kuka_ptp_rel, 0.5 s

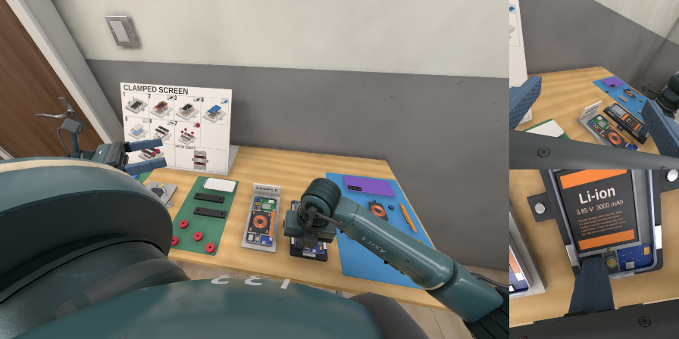R joints 57 5 -79 98 -122 100 62, 350 58 28, 1 1 -100, 40 -91 -1, 0. L joints -39 20 73 125 126 -73 131, 257 430 250, 87 -49 -7, -48 -86 17, 110. Torso joints 433. Base. Camera 96 45 514, 61 40 -68, 55 -84 0

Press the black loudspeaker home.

R: PTP_REL {A1 2.31, A2 -0.83, A3 2.05, A4 1.35, A5 2.53, A6 3.11, A7 1.06}
R: GRIP(36.0)
L: PTP_REL {A1 -0.08, A2 -0.27, A3 0.24, A4 0.11, A5 0.20, A6 -0.19, A7 -0.13}
